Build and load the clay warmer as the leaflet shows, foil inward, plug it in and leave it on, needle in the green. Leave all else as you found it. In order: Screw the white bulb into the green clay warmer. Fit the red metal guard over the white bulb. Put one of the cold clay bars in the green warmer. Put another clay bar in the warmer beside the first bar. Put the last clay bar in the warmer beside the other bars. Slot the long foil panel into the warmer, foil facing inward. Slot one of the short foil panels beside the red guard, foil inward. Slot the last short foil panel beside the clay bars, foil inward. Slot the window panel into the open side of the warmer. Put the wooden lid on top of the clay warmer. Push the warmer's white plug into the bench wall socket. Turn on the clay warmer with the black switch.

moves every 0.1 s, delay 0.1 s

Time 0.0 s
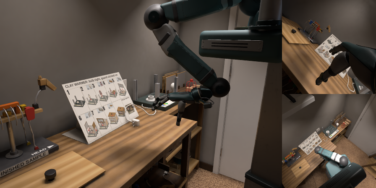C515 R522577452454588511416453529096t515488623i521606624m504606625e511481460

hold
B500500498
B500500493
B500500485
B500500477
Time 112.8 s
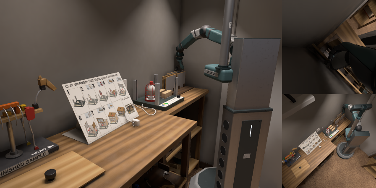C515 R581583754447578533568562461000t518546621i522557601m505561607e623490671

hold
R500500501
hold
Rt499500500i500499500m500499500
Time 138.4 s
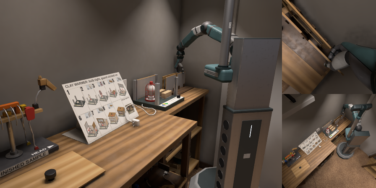C515 R593582731552580468432560541005t516541623i522560601m505564607e623483668

R500503500
hold
hold
Rt503515494
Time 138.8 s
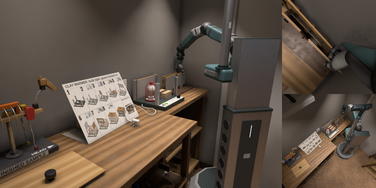C515 R593583731552580468432560541005t516541623i522560601m505564607e623484668

Rt503516493
hold
Rt504517490i500499500
Rt505520488m500499500
Rt505521487
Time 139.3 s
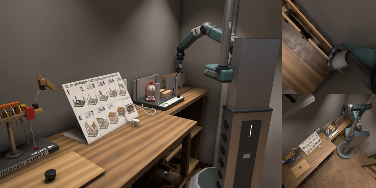C515 R593583732551580468432560541000t518551619i523562600m505565606e623484668

hold
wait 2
R502497499
R503492498
R503481498
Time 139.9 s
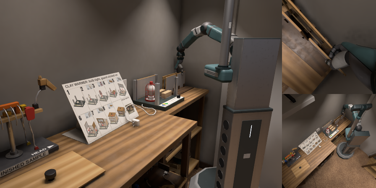C515 R594582731551580469432560541000t518552619i523563600m505566606e623482668

R501471499
R500461500
R500454500
R500448500
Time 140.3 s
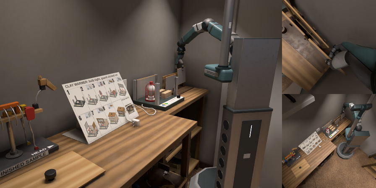C515 R594567731551580469432560542000t518552619i523563600m505566607e625475664

R500444499
R500441499
R499443497
R492452484500496500500
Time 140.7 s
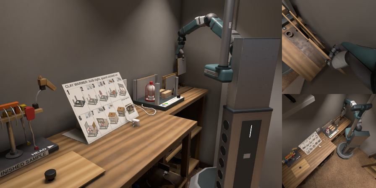C515 R594543730551580469432560542000t518552619i523563600m505566607e627467660

R483465469500492500500
R476481456500488500500
R473493449499486500500
R472499447499484499500
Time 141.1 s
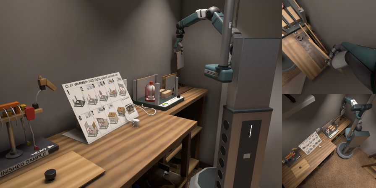C515 R585534714556580478426560530000t518552619i523563600m505566607e626456647

R472500447500484500500
R472500447500483500500
R472500447500483500500
R470500449500483500500
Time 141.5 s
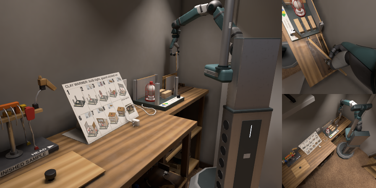C515 R573534692559580492421560511000t518552619i523563600m505566607e623449635

R468500450500482500500
R466499451500482500500
R465500451500481500500
R464500452500481500500
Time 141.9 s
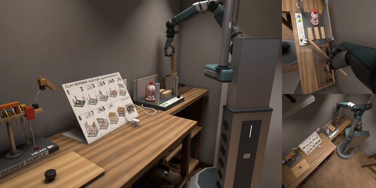C515 R559534672559580508421560490000t518552619i523563600m505566607e619447626

R465500452500481501500
R465499452500482501500
R465499452500482501500
R465500452500482501500
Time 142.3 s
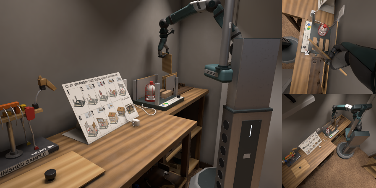C515 R544533653554580524426559469000t518552619i523563600m505566607e613448618

R465500452500483501500
R465500453500483501500
R466500453500483501500
R466500453500483501500
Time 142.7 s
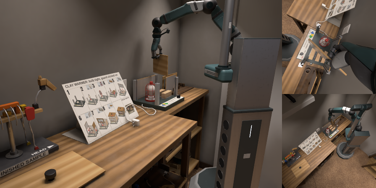C515 R529533633545581538436559451000t518552619i523563600m505566607e605452611

R466500453500484501500
R466500453500485500500
R466500453500485500500
R467501454500486501500
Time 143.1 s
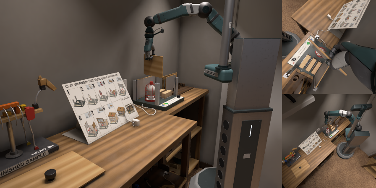C515 R514533614536581547449559438000t518552619i523563600m505566607e595460603

R470502458500488501500
R481505474500492501500
R493507491
R500505500
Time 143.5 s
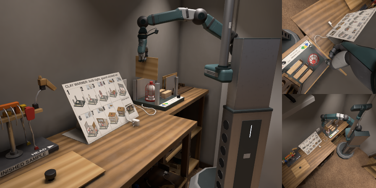C515 R504536602529581551456559432000t518552619i523563600m505566607e588468598

hold
hold
hold
hold
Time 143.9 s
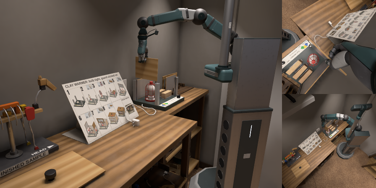C515 R505536602529581551456559432000t518552619i523563600m505566607e588468598

hold
hold
hold
R500502500500501501500
R499504500500502501500
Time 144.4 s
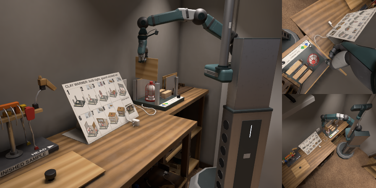C515 R505536602529581551455558432000t518552619i523563600m505566607e588468598

R499505500
R499505500
R500503500
hold
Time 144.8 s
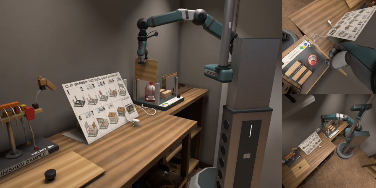C515 R504539602529581551454558433000t518552619i523563600m505566607e588469598

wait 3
R501499499
hold
R501501499
R500502500
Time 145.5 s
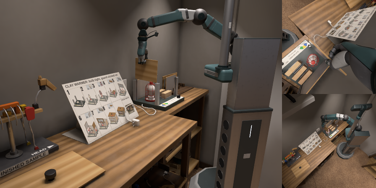C515 R504538602529581551454558433000t518552619i523563600m505566607e588468598

R500503500
R501504500
R502503498
R503501498
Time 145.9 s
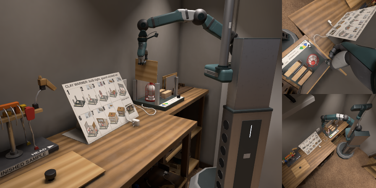C515 R504540602529581551454558433000t518552619i523563600m505566607e588468598

R503502498
R502503499
R500504500
R500504500
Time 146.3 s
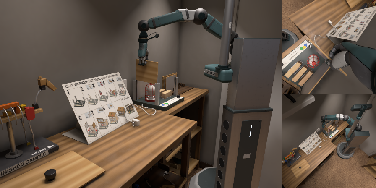C515 R505541601529581551454558433000t518552619i523563600m505566607e588468597

R500504501
R500504501
hold
hold
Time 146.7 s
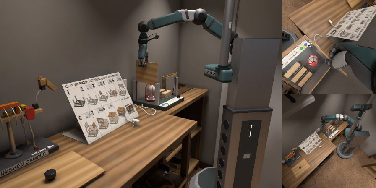C515 R505543601529581551454558433000t518552619i523563600m505566607e588469597

hold
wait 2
R500504501500501500500
R500509502
R499515503
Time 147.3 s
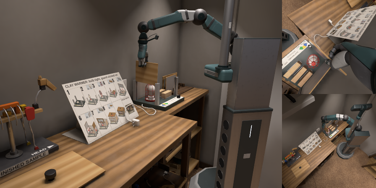C515 R505544602529581550454558433000t518552619i523563600m505566607e587469598

R499518504
R499522504500501500500
R499527503
R500533501
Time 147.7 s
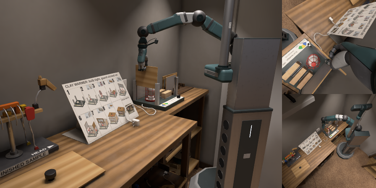C515 R504553603530581550453558434000t518552619i523563600m505566607e585472598

R500537500
R500538500
R501538501
R501531501
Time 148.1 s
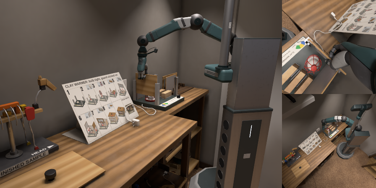C515 R504568603530581550453558434000t519552619i523563600m505566607e582478598

R500522500
R500513499
R500507500
hold
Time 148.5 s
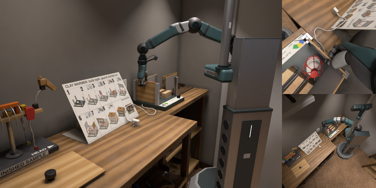C515 R504577603530581550453558434000t519552619i523563600m505566607e580481598

hold
hold
Rt498497502i500499500m500499500
Rt498495502
Rt497494502
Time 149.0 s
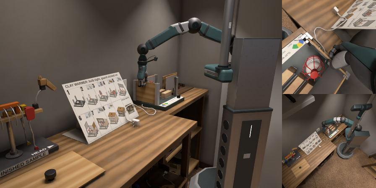C515 R504577603530581550453558434000t518549621i523563600m505566607e580481598

hold
Rt500501500i500501500m500501500
Rt501503499
hold
Rt501500500
Rt500498501
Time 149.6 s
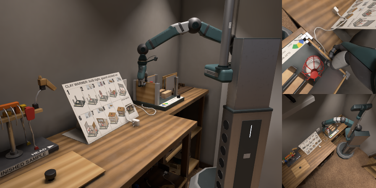C515 R504577603530581550453558434004t517546622i523563600m505567607e580481598

Rt500497502
hold
Rt499498501
hold
R500495498
R499489497
R499477499
R502468505500504500500
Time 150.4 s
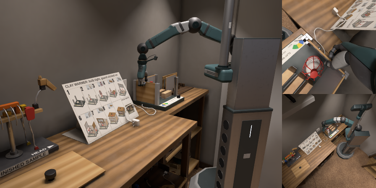C515 R504574603530581550453558434005t516545622i523563600m505567607e581479598

R510463519499518500500
R517466534499532500500
R520475541498544499500
R520486541498550499500
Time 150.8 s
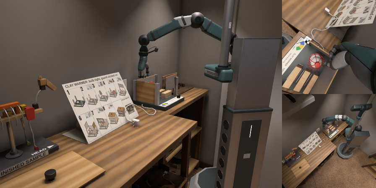C515 R509560612544582537434557451005t516545622i523563600m505567607e587470605

R519494538498553499500
R518498536498554500500
R519499535498554500500
R520500535499554500500
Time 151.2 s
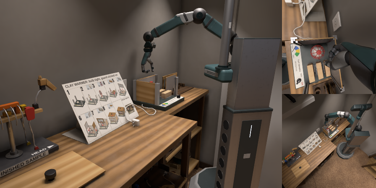C515 R518558626557582494419557510005t516545622i523563600m505567607e593464614

R520500534499554500500
R521500534499554500500
R522500533499554500500
R523500533499554500500
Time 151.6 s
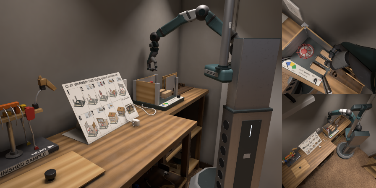C515 R526558639535581453449558563005t516545622i523563600m505567607e601458620

R523500532499554500500
R524500531499554500500
R524500530499554500500
R524500530499554500500
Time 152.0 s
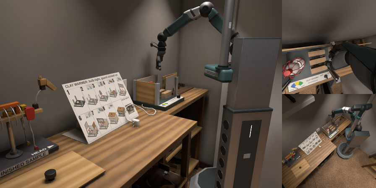C515 R534558651491580441509559580005t516545622i523563600m505567607e609453624

R524500529499554500500
R523500528499554499500
R522500528499554499500
R522500528499554500500
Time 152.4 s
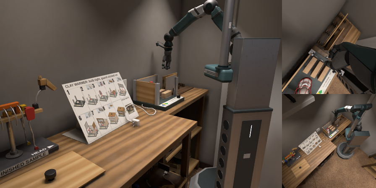C515 R542558664451580464563561549005t516545622i523563600m505567607e615450626

R522502529499554500500
R522505530499554500500
R523514534499552499500
R523522535499546499500
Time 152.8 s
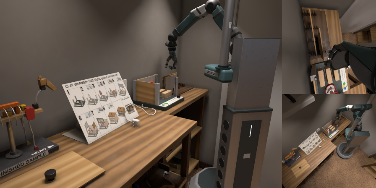C515 R551559679440579508579561490005t516545622i523563600m505567607e617450630

R518529528500533500500
R511531518500519500500
R505524508500508500500
R502515502
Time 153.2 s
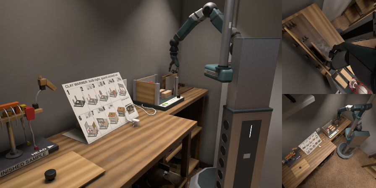C515 R558571690449580531568560458005t516545622i523563600m505567607e614456637

hold
R501502499500500500500
R500500500
hold
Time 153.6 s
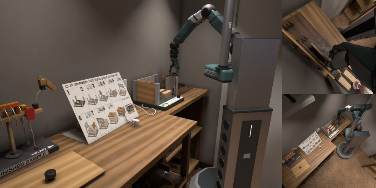C515 R558574690449580532568560458005t516545622i523563600m505567607e613456638

hold
hold
R498503501
R497507502
R497511502
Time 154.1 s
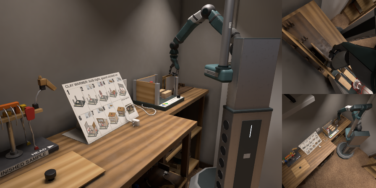C515 R558575690449580532568560458005t516545622i523563600m505567607e612457638

R499514501
R500516500
R500515500
R500512500
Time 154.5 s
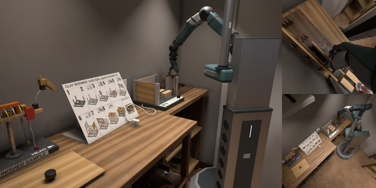C515 R557581691449580532568560458005t516545622i523563600m505567607e610461641

R500508500
hold
hold
R501500500
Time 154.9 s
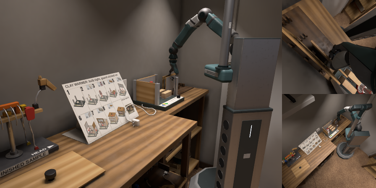C515 R557583691449580532568560458005t516545622i523563600m505567607e609462641

hold
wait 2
Rt504516491
hold
hold
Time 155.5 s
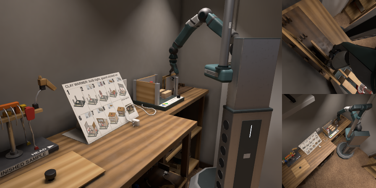C515 R557583691449580532568560458000t518552619i523564600m505567607e609462641

Rt504517489i500499500m500499500
R500500500t504519488
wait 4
R499496501
R498490502
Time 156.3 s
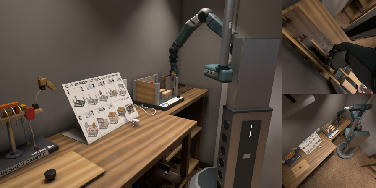C515 R557583691449580532568560458000t518554618i523565600m505568606e609462641

R498479501
R499469500
R500457500
R500449501
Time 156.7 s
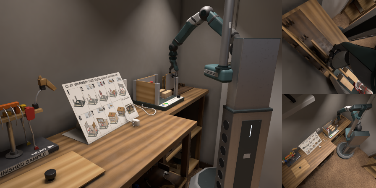C515 R557573691449580532568560458000t518554618i523566600m505569607e614456637

R500444501
R500441500500499500500
R501441498500494500500
R501444497500486500500
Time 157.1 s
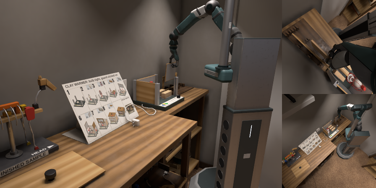C515 R557549691448580531568560459000t518554618i523566600m505569607e622447630

R501459494500470500500
R501476491500456500500
R501489490499449499500
R500495489500448500500
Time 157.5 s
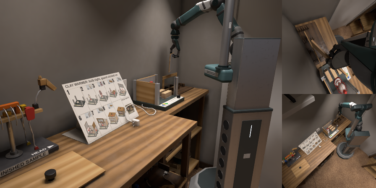C515 R557534687440580503580560496000t518554618i523566600m505569607e627444627

R499498489500448500500
R498499488500447500500
R497500488500447500500
R495500488500448500500
